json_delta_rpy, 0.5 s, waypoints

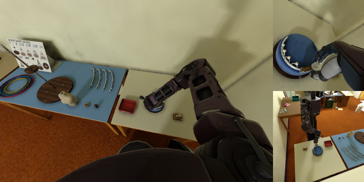R 400 -206 113, 0 0 -100, 52 -85 0, 30, tips 13 18 104, 20 61 105, 5 61 105, -8 34 56, -18 33 50. Base. Head -10 56. Camera 121 -15 754, 55 -10 -83, -17 -99 0

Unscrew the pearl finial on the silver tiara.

{"arm": {"position": {"x": 0.3, "y": -0.5, "z": 0.0}, "grip": 0.24, "thumb": {"thumb_x": 0.1, "thumb_y": 5.4, "thumb_z": 0.0}, "index": {"index_x": 0.0, "index_y": -7.0, "index_z": 0.0}, "middle": {"middle_x": 0.0, "middle_y": -6.7, "middle_z": 0.0}, "ring": {"ring_x": -0.2, "ring_y": 0.1, "ring_z": 0.5}, "little": {"little_x": 0.3, "little_y": -0.1, "little_z": 0.4}}, "base": {"forward": 0.0, "left": 0.1, "turn_left": 0.0}, "head": {"pan": 0.0, "tilt": -0.1}}
